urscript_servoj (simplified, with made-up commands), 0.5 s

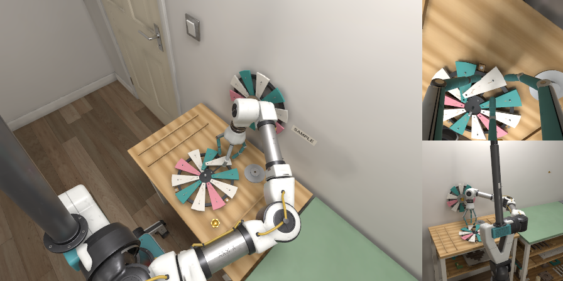R joints 101 26 -78 77 -85 103 -37, 599 -35 46, -16 6 -99, -1 -100 -6, 58, tips 0 -35 200, 30 18 199, -31 18 199. Torso joints 183. Camera 223 -313 867, 40 39 -83, 71 -71 1
servoj([1.7688, 0.4522, -1.3699, 1.3499, -1.4762, 1.8019, -0.6464])
rq_move(171)
set_thumb([0.000, -0.035, 0.200])
set_index([0.030, 0.018, 0.199])
set_middle([-0.031, 0.018, 0.199])
set_torso([0.183])

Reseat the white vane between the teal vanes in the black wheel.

servoj([1.7558, 0.4540, -1.3740, 1.3584, -1.4856, 1.7850, -0.6481])
rq_move(170)
